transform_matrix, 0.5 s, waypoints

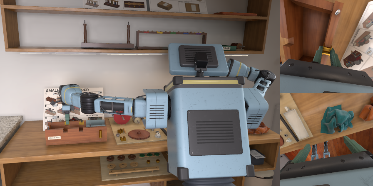R 381 -204 280, 0 0 -100, 0 -100 0, 110. L 412 741 102, 0 0 -100, 100 9 0, 25. Base. Camera -1065 449 654, 96 -11 -24, -11 -99 2
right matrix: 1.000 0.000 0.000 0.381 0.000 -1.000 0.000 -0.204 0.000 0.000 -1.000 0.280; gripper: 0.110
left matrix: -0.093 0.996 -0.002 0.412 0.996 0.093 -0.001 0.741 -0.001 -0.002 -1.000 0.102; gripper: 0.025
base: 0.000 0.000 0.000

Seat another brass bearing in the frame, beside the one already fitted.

left matrix: -0.093 0.996 0.000 0.412 0.996 0.093 0.002 0.741 0.002 0.001 -1.000 0.098; gripper: 0.000
